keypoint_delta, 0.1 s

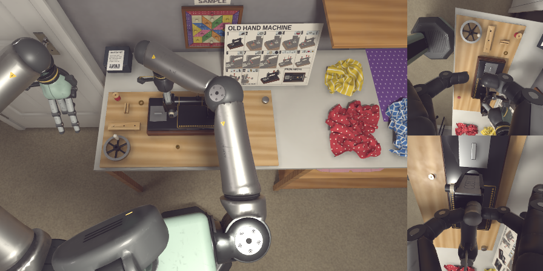R -148 975 530, 3 100 -2, -15 3 99, 18, tips 0 -21 129, 23 86 142, 0 15 130, -23 78 145. L -411 761 391, 0 100 -1, -8 1 100, 16, tips 0 17 129, 23 -103 129, 0 -16 130, -23 -102 129. Base. Camera 1199, -1 94 34, 100 1 0

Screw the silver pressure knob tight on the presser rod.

R498501500509499498492500504t500499500i500501500m500501500r500500500 L500500500500500505500500496t500500500i500501500m500499500r500500500 B500500500
